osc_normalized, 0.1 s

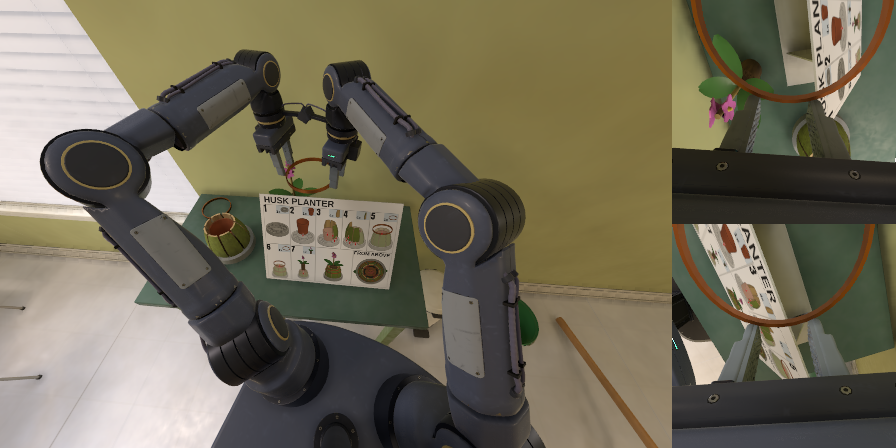R 466 184 344, 0 8 -100, 100 0 0, 41. L 463 335 343, 0 -8 -100, -100 -2 0, 40. Base. Camera 43 28 736, 57 21 -80, 35 -94 0

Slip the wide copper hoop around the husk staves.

[-0.068, 0.071, 0.000, 0.000, 0.000, 0.000, 0.27, -0.066, 0.072, 0.001, 0.000, 0.000, 0.000, 0.27, 0.000, 0.000, 0.000]
